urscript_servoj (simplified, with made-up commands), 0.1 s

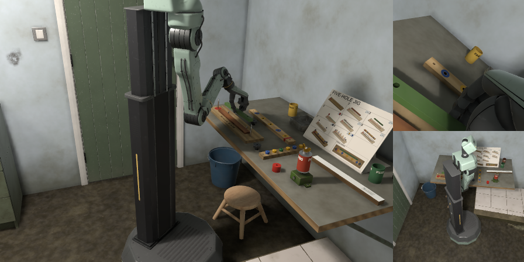R joints -98 10 108 -27 -90 36, 88 527 89, 5 -2 -100, 59 81 2, 18, tips 19 37 149, 31 73 150, 8 74 150, -14 51 68. Torso joints 693. Base. Camera 936 -1196 854, -50 75 -43, 83 56 2
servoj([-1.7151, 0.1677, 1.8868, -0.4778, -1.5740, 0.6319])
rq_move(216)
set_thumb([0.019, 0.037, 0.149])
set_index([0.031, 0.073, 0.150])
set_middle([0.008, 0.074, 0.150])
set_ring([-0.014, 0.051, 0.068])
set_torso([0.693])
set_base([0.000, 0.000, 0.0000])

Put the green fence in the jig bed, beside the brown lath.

servoj([-1.7148, 0.1528, 1.8507, -0.4774, -1.5288, 0.6550])
rq_move(248)
set_thumb([0.023, 0.071, 0.136])
set_index([0.028, 0.056, 0.143])
set_middle([0.007, 0.059, 0.143])
set_ring([-0.013, 0.050, 0.068])
set_base([0.000, 0.000, -0.0002])
